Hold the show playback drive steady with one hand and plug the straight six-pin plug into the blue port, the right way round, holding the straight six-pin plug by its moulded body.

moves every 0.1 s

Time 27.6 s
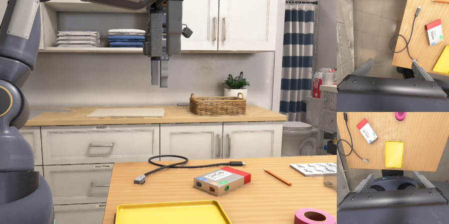C509 R500497379500600500525500403110e455443314 L495516476500600500525500403110e421447451

R499499499500500500490 L499499499500500500460
R501503500500499500500 L503502498500500499460
R504509502500497500500 L510507496500501498460
R510518504500493500500 L521515493501503495500
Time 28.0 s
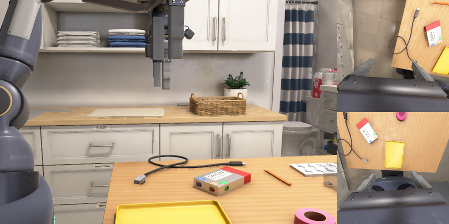C509 R501499379500600500528500404100e456443315 L497518475502600500524499403106e422448451

R516526507500490500500 L533522490501504492500
R520533509500488500500 L541528487502505490460
R522538511500486500500 L546531486502505489460
R523540511500485500500 L547532486502506489462
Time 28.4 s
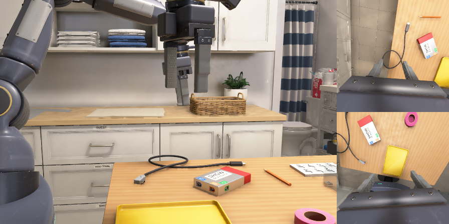C509 R509511383500600500542500409100e462445320 L512529471513599501518499402056e431450452

R523540512501485499500 L547532486502506489500
R523541512501485499500 L548532485502506488500
R521540510500487499500 L547531485501506488500
R518539508500489500500 L546531485501506488500
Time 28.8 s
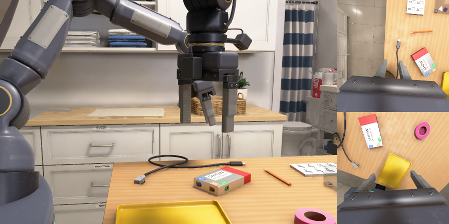C509 R519531389500600499562500421100e472449328 L534544464530595501509498400032e443456454

R514536507501491500500 L545532486502505489500
R510533505501493500500 L539531488502505490500
R505530502500496499500 L529530490501504492500
R501522500 L516524495501502495500
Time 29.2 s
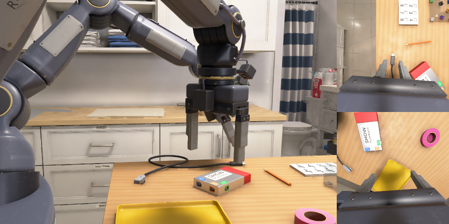C509 R523544391500600500568500427100e479454333 L549557460541591501503499400032e455464454

R499516500 L507518497
R499508499 L501509499
R499503499
hold
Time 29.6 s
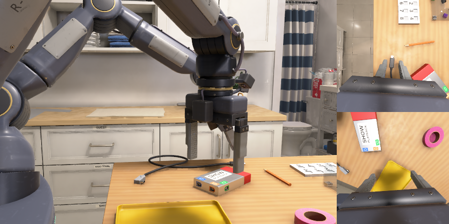C509 R523547391500600500568500427100e480455334 L550561460542591501502500400032e458466455

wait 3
R499499499 L499498499
hold
hold
R499499499
hold
hold
L499501499
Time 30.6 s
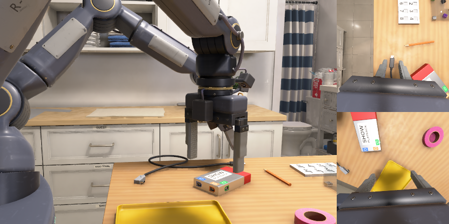C509 R523547391500600500568500427100e480455334 L550560460542591501502500400032e458466454

L500505500
L500511500500501500500
L500515501
L500516501
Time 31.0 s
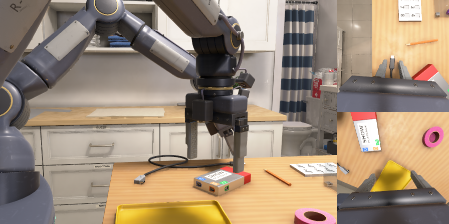C509 R523547391500600500568500427100e480455334 L550564460542591501502500400032e460468455

L499514500
L499510499
L499506499
L500503500
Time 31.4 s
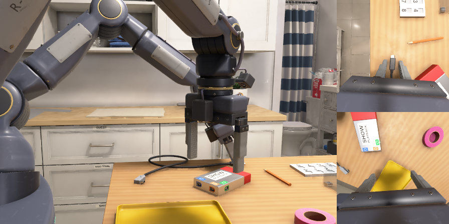C509 R523547391500600500568500427100e480455334 L550569460542591501502500400032e462470456

hold
hold
L499499499500500499468
hold
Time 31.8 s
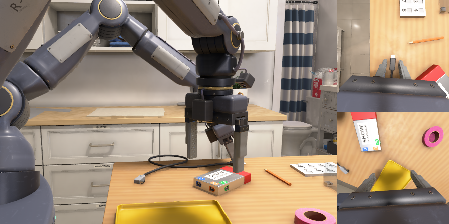C509 R523547391500600500568500427100e480455334 L550570460543591501502500400032e462471456

L499499499
hold
hold
hold
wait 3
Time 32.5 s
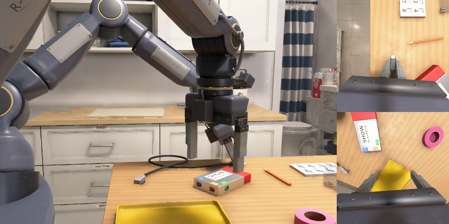C509 R523547391500600500568500427100e480455334 L550570460543590501502500400015e462471456

L499495499
L499488499
L499479499
L498471498
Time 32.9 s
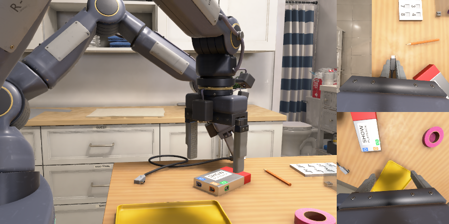C509 R523547391500600500568500427100e480455334 L550564460543590501502500400015e460469455

L496470497
L495476496
L496485496
hold
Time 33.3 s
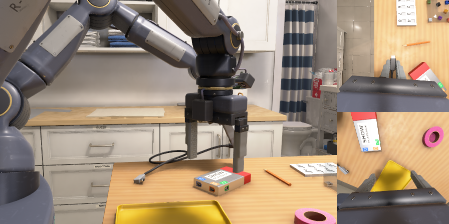C509 R523547391500600500568500427100e480455334 L549556459543590501502500400015e456464454

L499498499
hold
hold
L493499494
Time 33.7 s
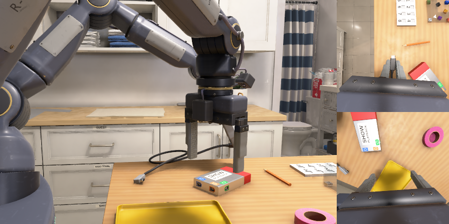C509 R523547391500600500568500427100e480455334 L548556459543590501502500400015e455464454

L486498489500498500500
L476498480500496500500
R499500500 L468498473500494500500
R502501505 L461498466500493500500
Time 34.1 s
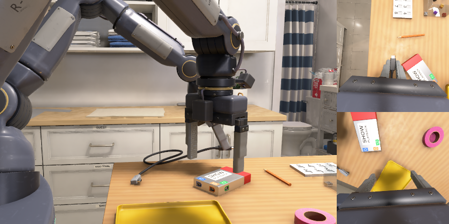C509 R523547391500600500568500427100e480455334 L538556450543590503508500400015e450458449

R506504514 L459498465500493500500
R512508527 L460501466500493500500
R516512537 L462503468500493501500
R519514544 L463504469500493501500
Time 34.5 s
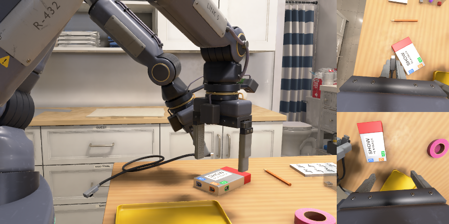C509 R529551403500600500568500427100e484460343 L522557437542590507517500402015e443449438

R520515547 L464504469500493500500
R521515547 L466504471501494500500
R521515547501499500500 L469504474501494500500
R520514545 L476503480500496500500
